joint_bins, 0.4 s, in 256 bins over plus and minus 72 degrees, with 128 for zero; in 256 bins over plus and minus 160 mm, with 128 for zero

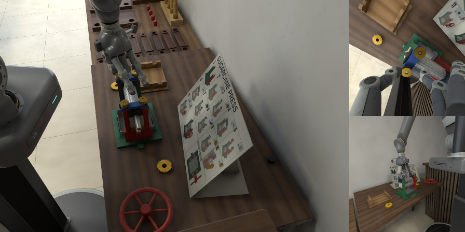R joints -86 26 -28 128 13 36 73, 264 360 210, 0 0 -100, 75 -66 0, 21, tips 0 -24 175, 30 115 165, 0 20 177, -30 117 163. Torso joints 884. Base. Camera 532 -427 845, -6 68 -73, 100 9 0

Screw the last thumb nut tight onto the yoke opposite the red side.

121 130 119 128 135 130 157 7 128 128 128 128 125 130 128 127 128 128 120 133 128 128 128 128
